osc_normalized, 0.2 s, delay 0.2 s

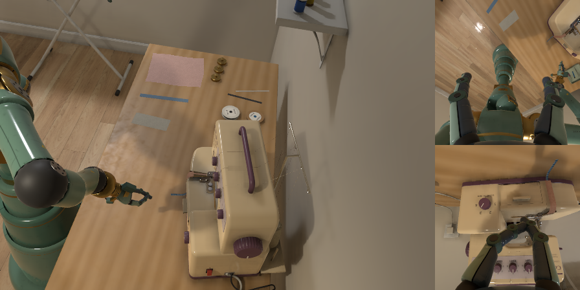R 239 -409 170, 62 -40 -67, 54 84 0, 0, tips 0 18 89, 0 21 102. L 358 -14 566, 0 0 -100, 0 -100 0, 83, tips 0 50 96, 0 -49 97. Camera 5 -888 1069, 45 46 -77, 79 -61 10

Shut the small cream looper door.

[-0.002, 0.002, 0.000, 0.000, 0.000, 0.000, 0.86, 0.000, -0.113, 0.065, 0.000, 0.075, 0.004, 0.000, 0.000, 0.000, 0.000, 0.000, 0.000, -1.00, 0.000, 0.000, 0.000, 0.000, 0.000, 0.000]
